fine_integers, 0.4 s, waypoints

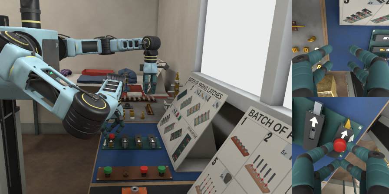R 329 3 50, -10 22 -97, -91 -42 0, 18, tips 18 -18 130, 19 17 131, -19 6 127, -19 -6 127. L 506 197 189, 0 -1 -100, 0 -100 1, 30, tips 19 23 131, 19 -23 131, -19 -23 131, -19 23 131. Base. Camera 371 -888 419, 11 97 -24, 99 -10 4
32868,286,5044,-25225,16176,3028,1804,1834,-1765,13047,1857,1659,13082,-1857,558,12655,-1857,-598,12670,50618,19699,18941,31350,56,36,2964,1854,2304,13098,1857,-2280,13088,-1857,-2310,13107,-1857,2290,13085,0,0,0

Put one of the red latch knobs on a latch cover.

34460,126,5044,-13548,25825,1711,362,1852,-426,12555,1857,-655,11994,-1857,-274,12222,-1857,224,12257,50648,19685,18905,31389,129,45,3083,1854,2380,13131,1857,-2288,13082,-1857,-2352,13115,-1857,2384,13127,-10,0,-1
